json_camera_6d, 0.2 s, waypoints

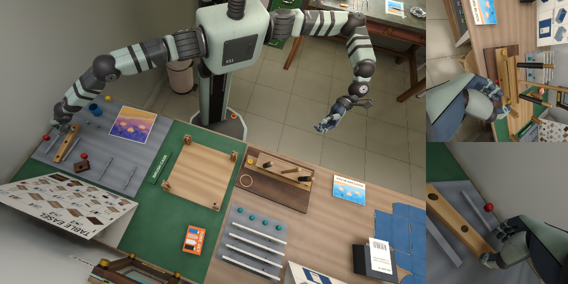R -713 -61 992, -3 44 90, -98 -19 6, 42, tips 13 12 104, 17 67 105, 4 66 105, -11 67 102. L 445 -63 837, -89 43 -18, -17 -67 -72, 20, tips 12 -23 105, 18 -55 105, 3 -55 105, -10 -56 102. Base. Camera 962, 3 -42 -91
{"right": {"position": [-0.713, -0.061, 0.992], "rotation": [-0.196, 0.880, -0.434, -0.980, -0.190, 0.056], "gripper": 0.042, "thumb": [0.013, 0.012, 0.104], "index": [0.017, 0.067, 0.105], "middle": [0.004, 0.066, 0.105], "ring": [-0.011, 0.067, 0.102]}, "left": {"position": [0.445, -0.063, 0.837], "rotation": [0.431, 0.610, -0.665, -0.173, -0.667, -0.725], "gripper": 0.020, "thumb": [0.012, -0.023, 0.105], "index": [0.018, -0.055, 0.105], "middle": [0.003, -0.055, 0.105], "ring": [-0.010, -0.056, 0.102]}, "base": [0.000, 0.000, 0.000]}

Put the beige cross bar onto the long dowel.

{"right": {"position": [-0.714, -0.053, 1.005], "rotation": [-0.196, 0.879, -0.434, -0.980, -0.190, 0.057], "gripper": 0.042, "thumb": [0.013, 0.012, 0.104], "index": [0.017, 0.067, 0.105], "middle": [0.004, 0.066, 0.105], "ring": [-0.011, 0.067, 0.102]}, "left": {"position": [0.444, -0.063, 0.837], "rotation": [0.431, 0.610, -0.665, -0.172, -0.667, -0.725], "gripper": 0.019, "thumb": [0.012, -0.023, 0.105], "index": [0.018, -0.056, 0.105], "middle": [0.003, -0.055, 0.105], "ring": [-0.010, -0.056, 0.102]}, "base": [0.000, 0.000, 0.000]}
